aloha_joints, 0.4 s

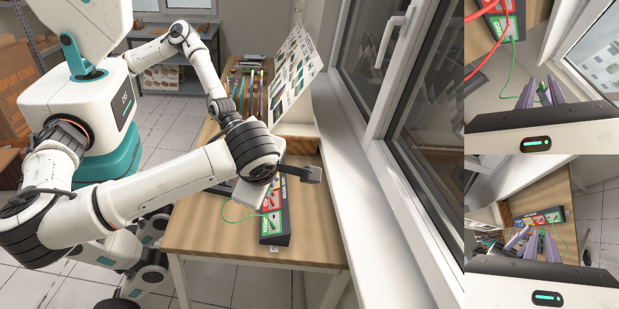R joints 122 65 -107 79 -52 84 47, 522 -335 229, 23 52 -82, -47 -68 -56, 16. L joints 118 -8 -127 81 -44 -12 136, 534 -284 203, 37 -87 -31, 80 13 58, 33. Torso joints 223. Base. Camera 417 -762 657, 5 79 -61, 100 -7 0
[2.066, -0.132, -2.209, 1.417, -0.761, -0.205, 2.371, 0.26, 2.134, 1.141, -1.863, 1.376, -0.908, 1.458, 0.828, 0.12, 0.223, 0.000, 0.000, 0.000]

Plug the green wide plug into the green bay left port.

[2.053, 0.066, -2.181, 1.569, -0.843, -0.190, 2.324, 0.26, 2.136, 1.025, -1.897, 1.481, -1.076, 1.449, 0.852, 0.00, 0.224, 0.000, 0.000, 0.000]
